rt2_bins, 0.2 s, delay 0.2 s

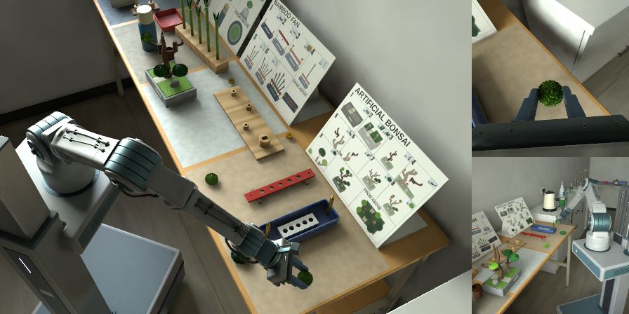R 27 -726 55, 14 -68 -72, -98 -21 1, 39. Base. Camera -539 -732 1214, 60 21 -77, 34 -94 1

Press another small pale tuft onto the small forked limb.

0 127 137 163 128 128 128 186 128 128 128
